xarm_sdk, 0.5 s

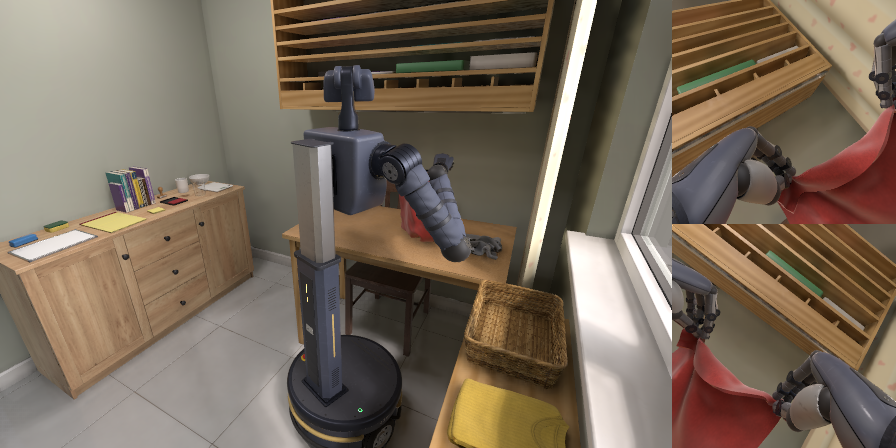R 510 -78 422, 71 37 -60, 53 28 80, 0, tips 14 37 124, 21 50 125, 4 50 127, -13 47 122, -28 49 109. L 505 112 423, 79 -13 -60, -59 9 -80, 0, tips 12 -44 122, 22 -50 125, 3 -55 126, -13 -47 122, -28 -49 109. Base. Camera -761 -918 788, 58 72 -39, 77 -64 -3
right.set_servo_cartesian([510.2, -78.0, 422.0, 127.0, 0.3, 117.5])
right.set_gripper_position(0)
right.move_thumb(14.4, 37.4, 124.3)
right.move_index(21.4, 50.0, 125.5)
right.move_middle(3.9, 49.9, 127.1)
right.move_ring(-12.7, 46.5, 122.0)
right.move_little(-27.5, 48.7, 109.4)
left.set_servo_cartesian([505.1, 111.9, 422.5, -126.7, -0.4, -98.8])
left.set_gripper_position(0)
left.move_thumb(12.5, -44.3, 122.3)
left.move_index(22.3, -50.1, 125.2)
left.move_middle(3.3, -55.2, 125.9)
left.move_ring(-12.8, -46.5, 121.9)
left.move_little(-27.6, -48.7, 109.4)
base.move(0.0, 0.0, 0.0)

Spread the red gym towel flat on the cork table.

right.set_servo_cartesian([516.9, -62.2, 470.6, 122.0, 0.0, 111.9])
right.move_thumb(18.6, 68.5, 109.1)
right.move_index(18.9, 31.4, 116.3)
right.move_middle(5.0, 38.0, 120.5)
right.move_little(-27.0, 49.0, 109.3)
left.set_servo_cartesian([527.3, 129.2, 470.9, -121.8, 0.2, -105.0])
left.move_thumb(18.9, -67.9, 110.5)
left.move_index(19.2, -34.2, 117.3)
left.move_middle(4.8, -45.0, 121.2)
left.move_little(-27.4, -49.5, 109.4)
